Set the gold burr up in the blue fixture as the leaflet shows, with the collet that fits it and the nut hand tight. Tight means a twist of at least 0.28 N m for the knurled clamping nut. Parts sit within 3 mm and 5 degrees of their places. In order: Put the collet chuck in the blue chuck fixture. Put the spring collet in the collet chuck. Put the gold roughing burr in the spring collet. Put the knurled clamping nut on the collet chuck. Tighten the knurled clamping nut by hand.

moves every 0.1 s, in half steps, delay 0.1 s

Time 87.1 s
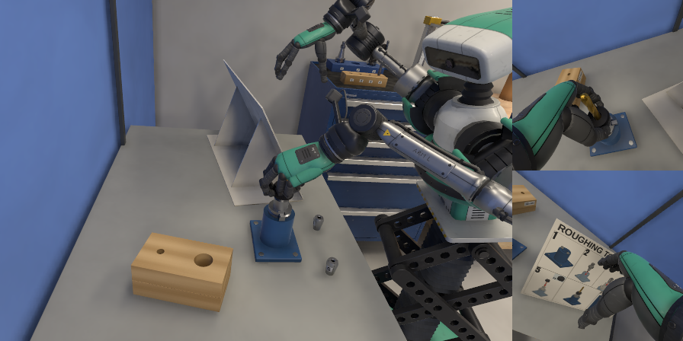C530 R535565485500600500401500487096t515488623i521606624m504606625r487607622l472604602e592550561 L524602411495593536598498519035t517480624i524431625m506429625r490460561l479460555e612572340

L496500501502592499500t499481496i499507499m500509498l500500498
L496500501502596499500t499483496i499506499m500508498r500499497l500499498
L495502503504602499500t499485497i499505499l500499498
L495502505504606499500t498486497m500507498
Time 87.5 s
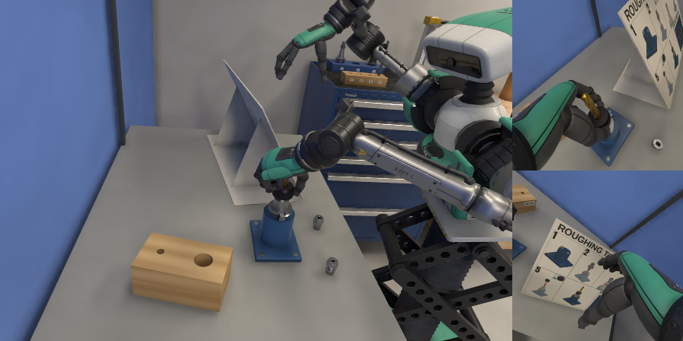C530 R535565485500600500401500487096t515488623i521606624m504606625r487607622l472604602e592550561 L524602411520593531587498451036t516480624i524431625m506428625r490459558l479460553e607569342

L497500505502608499500m500508498r499499499l500499499
L497500505502608499500t498485497
L499500506502608499500t498484497i498506499r500498499
L500500506501588496500t498483497m500509498e421492585
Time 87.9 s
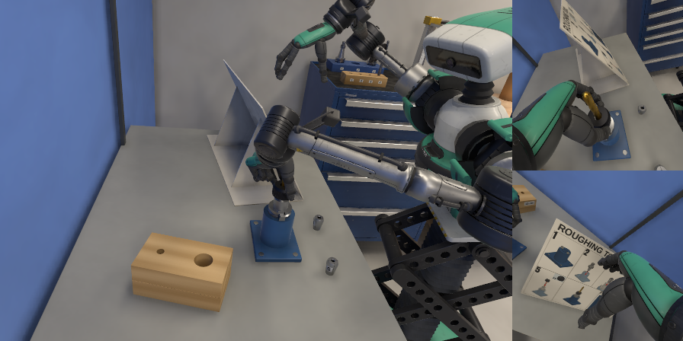C530 R535565485500600500401500487096t515488623i521606624m504606625r487607622l472604602e592550561 L524602410536593509526500403036t517481624i524431625m506428625r490458556l478459551e587566354

L499500504501548496500i499507498
hold
hold
L500500502
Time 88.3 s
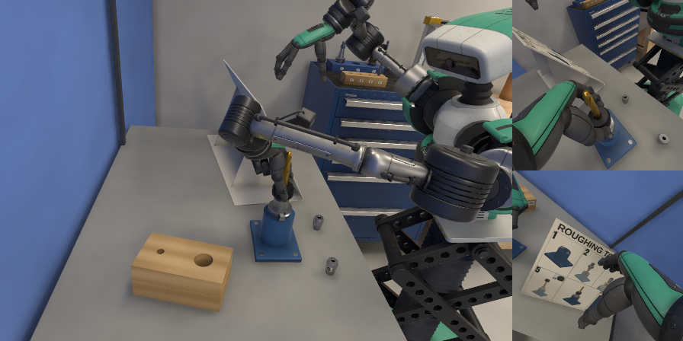C530 R535566485500600500401500487096t515488623i521606624m504606625r487607622l472604602e592550560 L524602410538592495486501401036t517481625i524431625m506428625r490457556l478458551e577566365

L500498502498498500500t498491499i499503500m500505499
L497498503498494501500t500499500i500501500m500501500
L498498501498480501500t500501500i500499500m500499500
L498498500498460500500t500501500i500499500m500498500
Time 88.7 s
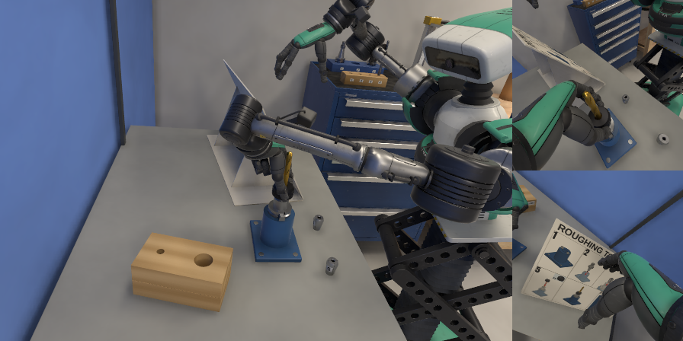C530 R535565485500600500401500487096t515488623i521606624m504606625r487607622l472604602e592550560 L524602411537593495487500401038t517482625i524430625m506428626r490457556l478458551e578565365

L499498498500436500500t500501500i500498500m500497500
Re500500500 L501500496500414502500t500502500i500497500m500497500e578504427
L503498495500400502500t500502500i500497500m500497500
L503498495500394502500
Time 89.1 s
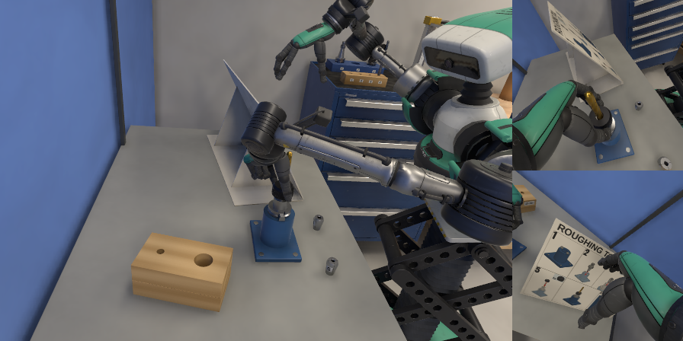C530 R535566485500600500401500487096t515488623i521606624m504606625r487607622l472604602e592550561 L523602411536593511532498405043t516484625i525428625m506425626r490457556l478458551e589566353

L503498497500396502500t500500499i500498500r500502502l500501502
L504498499501400502500t499498500i499498500r500501504l500501503
L504498499501404502500t499498500r500503504l501503504
L504498499500406502500r500501506l501501505
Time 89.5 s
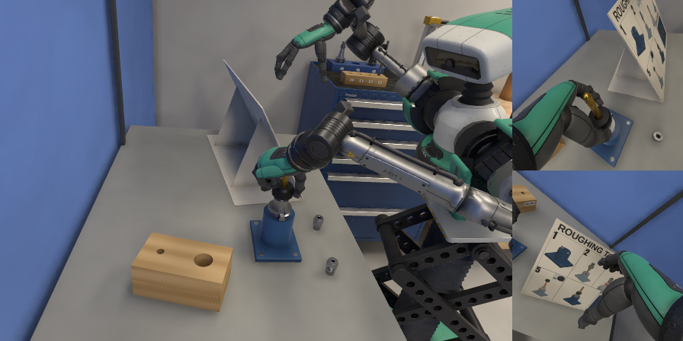C530 R535566485500600500401500487096t515488623i521606624m504606625r487607622l472604602e592550561 L523602411518593532589499454046t516485624i524425625m506423626r490458558l478459553e607571341

L504498499498406501500
L504498501498404501500r500500504l500500503e492482506
L502500500498402501500
L502500500498398501500r500500502l500500502
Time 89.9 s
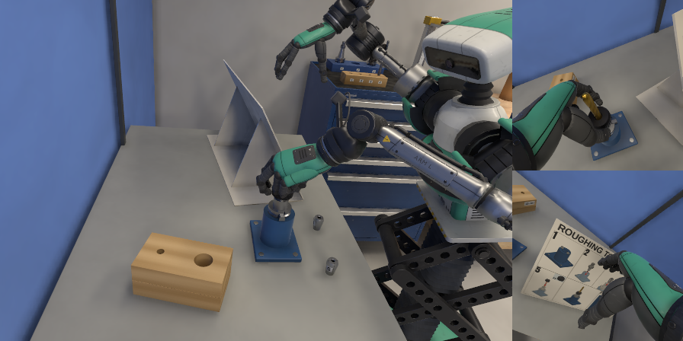C530 R535565485500600500401500487096t515488623i521606624m504606625r487607622l472604602e592550560 L524602411492593536597500523045t516483625i524424625m506423626r490460564l479461558e612572340

L504500501498394501500e421430553
L504498501498394500500
L502498500496396499500e408430587
L503502503496428499500m500501499
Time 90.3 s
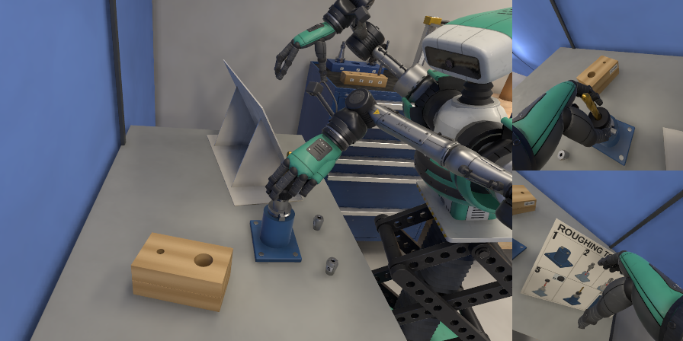C530 R535565485500600500401500487096t515488623i521606624m504606625r487607622l472604602e592550560 L523602410468592521554500584045t515484625i524424625m506423626r490460566l479461559e597559349

L501500502496470499500
hold
hold
hold
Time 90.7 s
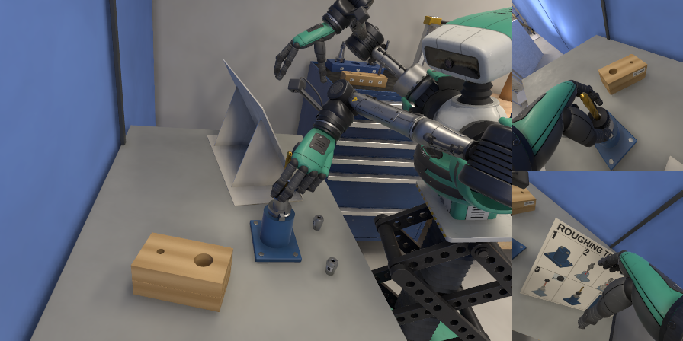C530 R535566485500600500401500487096t515488623i521606624m504606625r487607622l472604602e592550560 L523602410463593509525501597045t515484625i524424625m506424625r490460566l479461560e589554358

Lt499499499
Li500505500m500504500
L503500497500504500500
L503500495502514500500i500505500m500504500
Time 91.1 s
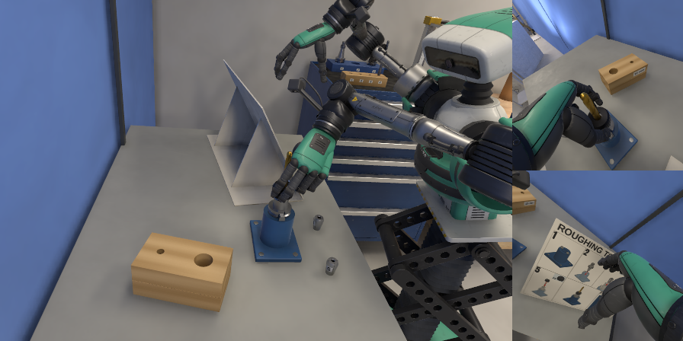C530 R535566485500600500401500487096t515488623i521606624m504606625r487607622l472604602e592550561 L523602410464593509525501597043t515483624i524425625m506425625r490460566l479461560e589554358

L501500496502530499500t500496500i500501500m500501500
L499500498500552498500t501483498i499506499m500505499r500500498l500500498
L497500497500578498500t502472494i499511497m500511497r500500497
L497500495502598500500t502468491i499514496m499514495l501500497e587564433
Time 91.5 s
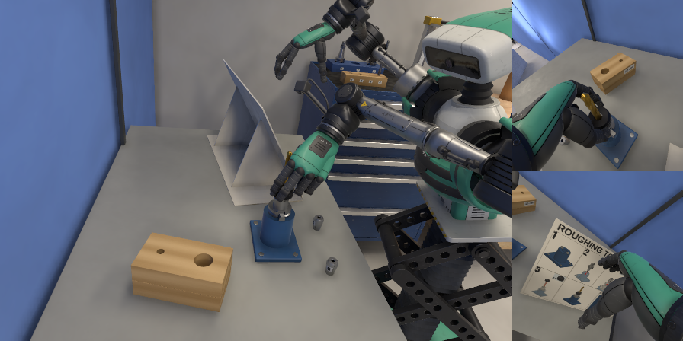C530 R535566485500600500401500487096t515488623i521606624m504606625r487607622l472604602e592550561 L523602410468593517546500589038t516482624i523430625m506428625r490459565l479461559e595558352

L497500495502608500500t501472492i499512497m499512496r500500497
L497500497502606500500t500472492i498513497m500513496r500500497l501499498
L494500499502600500500t500475493i498512497m500512496l500500498
L494500499502596500500t499477494i499511497m500511497r499500497l500500498
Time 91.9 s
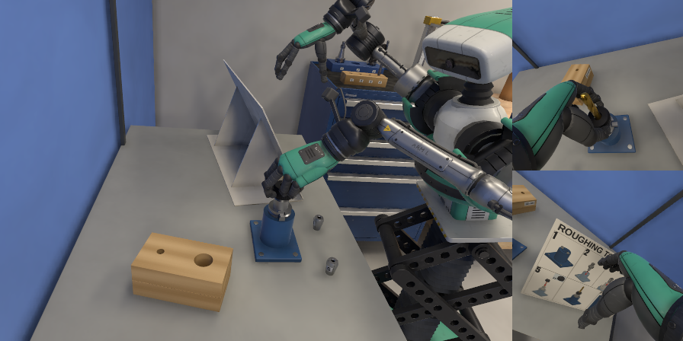C530 R535565485500600500401500487096t515488623i521606624m504606625r487607622l472604602e592550561 L524602410489593535594499533035t517480624i524431625m506429625r491460561l479460556e610570340

L496500499502594500500t499480495i499509498m500509498l500500498
L496500499504594499500t498483496i499507498m500508498r500499497l500499498e472486514
L496500501502596499500t498484497m500508498l500499498
L495500503502600499500t498485497i499507499r500499498l500499498
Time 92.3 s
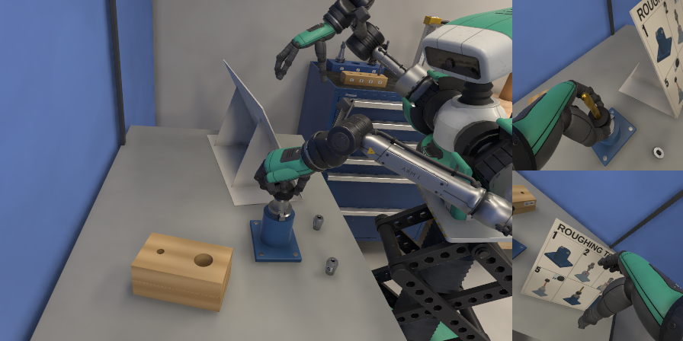C530 R535566485500600500401500487096t515488623i521606624m504606625r487607622l472604602e592550561 L524602411514593534593499464035t516480624i524431625m506429625r490459558l479460553e610571340

L497500503502604499500m500507498r499499499
L497500503502606499500r499499499l500499499e403476567
L499500504502608499500t498485497r500499499
L499498506502608499500
